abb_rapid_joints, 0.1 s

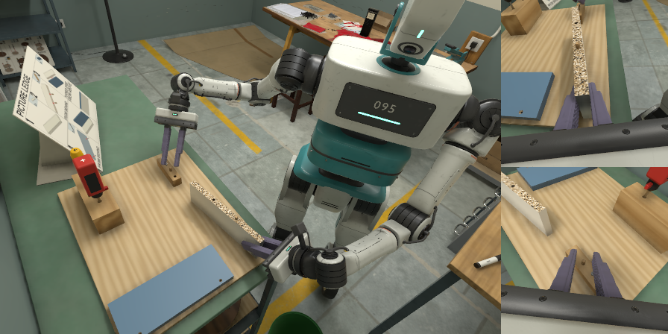R joints -42 23 70 113 -94 81 -53, 246 -543 79, 68 17 -71, 23 -97 -1, 30. L joints 36 -11 -37 66 -114 83 -72, 397 -208 45, -31 -76 -58, -93 38 0, 18. Torso joints 390. Base. Camera 814 -132 757, -69 -17 -70, -34 93 10
T_ROB_R: MoveAbsJ [-42.1,22.7,70.1,113.2,-93.7,81.3,-52.8], vmax, fine, tool0;
T_ROB_R: g_MoveTo 30.2;
T_ROB_L: MoveAbsJ [35.9,-10.9,-37.0,65.6,-114.4,82.7,-71.8], vmax, fine, tool0;
T_ROB_L: g_MoveTo 17.7;
Set_torso [390.3];
Set_base [0.0,0.0,0.0];

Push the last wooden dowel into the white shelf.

T_ROB_R: MoveAbsJ [-41.6,22.2,68.7,112.4,-94.6,80.3,-53.7], vmax, fine, tool0;
T_ROB_L: MoveAbsJ [35.9,-10.9,-37.1,65.6,-114.7,82.7,-71.6], vmax, fine, tool0;
T_ROB_L: g_MoveTo 0.1;
